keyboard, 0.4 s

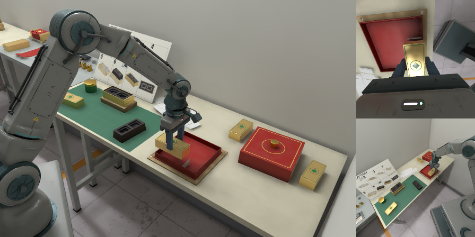R 12 679 855, 0 100 0, -59 0 -80, 51. Base. Camera 777, 2 56 83, 100 -3 0

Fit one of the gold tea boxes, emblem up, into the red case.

> d3 f24 w3 x4
